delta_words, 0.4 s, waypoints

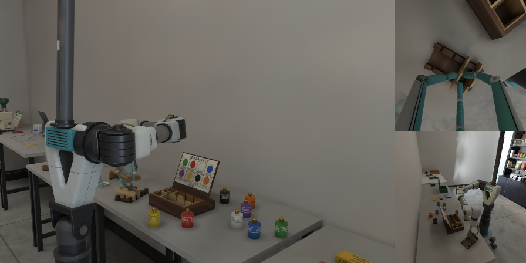R -337 538 1641, 0 100 0, -41 0 -91, 19, tips 0 -16 200, 14 8 200, -14 8 200. Base. Camera 610, 0 16 99, 100 -1 0

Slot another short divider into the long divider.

R down 7 away 1 tipaway 0 close 19t500510500i492495500m508495500 B500500500
